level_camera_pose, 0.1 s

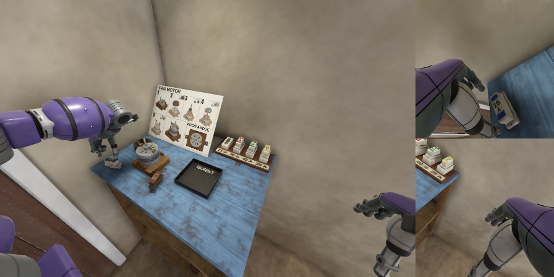R 312 303 113, 0 100 0, 52 0 85, 96, tips 15 -12 123, 21 106 124, 4 106 125, -13 107 122. L -424 391 442, -6 97 -25, 97 0 -24, 45, tips 15 -6 125, 15 -88 126, 6 -43 74, -10 -41 66. Base. Head 31 35. Camera 1286, 0 57 82, 100 0 0
R578576278500600500552500585096t500500500i500500500m500500500r500500500 L394598361494597475597500476045t500500500i500500500m500500500r500500500 B500500500 E500500

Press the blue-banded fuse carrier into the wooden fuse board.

L394603362494597475597500475045t500501500i500499500m500500499r500500499
